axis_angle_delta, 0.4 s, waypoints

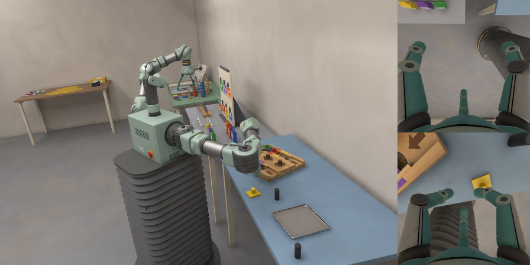R 281 -413 915, 1 0 -100, -96 -28 -1, 45, tips 0 -31 146, 26 15 147, -27 15 146. L 502 316 1216, 0 0 -100, 0 -100 0, 142, tips 0 82 147, 71 -41 147, -71 -41 147. Base. Camera -664 -1255 1648, 56 74 -37, 76 -64 -11

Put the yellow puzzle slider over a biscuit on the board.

right position: -4.2 -3.6 -3.2; rotation: 0.03 0.73 -0.68 0.7; gripper: 4.6; thumb: 0.0 0.0 0.0; index: 0.0 0.0 0.0; middle: 0.0 0.0 0.0
left position: 0.0 0.0 0.0
base: 0.0 0.0 0.0
